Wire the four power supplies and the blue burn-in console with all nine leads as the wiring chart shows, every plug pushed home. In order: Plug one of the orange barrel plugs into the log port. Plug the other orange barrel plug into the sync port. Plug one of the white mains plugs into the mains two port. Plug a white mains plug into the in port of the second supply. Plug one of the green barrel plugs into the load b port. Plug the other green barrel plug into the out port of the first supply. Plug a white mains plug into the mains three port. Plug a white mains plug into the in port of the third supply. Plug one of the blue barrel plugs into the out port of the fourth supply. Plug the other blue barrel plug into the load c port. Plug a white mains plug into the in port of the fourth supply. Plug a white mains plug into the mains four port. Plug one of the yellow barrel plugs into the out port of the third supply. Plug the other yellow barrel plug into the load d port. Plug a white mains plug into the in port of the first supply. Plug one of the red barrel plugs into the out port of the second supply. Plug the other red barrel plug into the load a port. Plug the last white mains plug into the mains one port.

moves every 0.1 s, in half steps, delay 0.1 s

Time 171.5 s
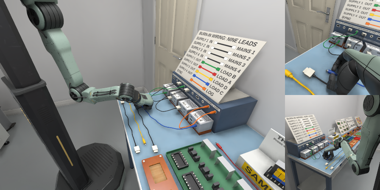C532 R495638432485593533591500541001t523541628i524569631m508552589r486548580e402605430

Rt501507496i502492495m500500498r500500498
Rt502516492i503485490m501500496r500500496
Rt503522488i504480487
R501490502t502519490i502483489m500500496r500500496
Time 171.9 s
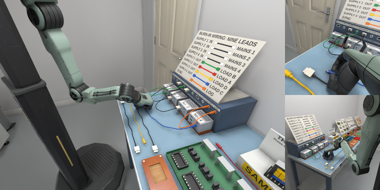C532 R495639432485593533591500541000t523542628i526566630m508552587r486548578e402605430

R503472500500504500500t502515493i501486492m500500496r500500497
R510458499500512500500t501510495i501490495m500500496r500500497
R519452497498520501500i502489495m500500496r500501497
R526450496497526503500t502513494i503487493m500500496r500501497
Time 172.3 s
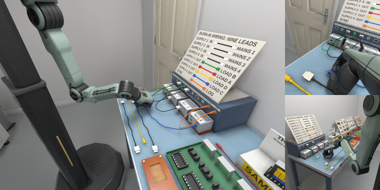C532 R497633432486593534593500537000t522543628i525566630m508552582r487548574e402604430

R531452497498532504500t502516492i503485491m500500496r500501497
R533452495498536504500t502518490i503483489m500501497r500501497
R533452495498536504500t503520488i504481487r500501497
R534454494498536504500t503522487i505479486m500502499r500501498
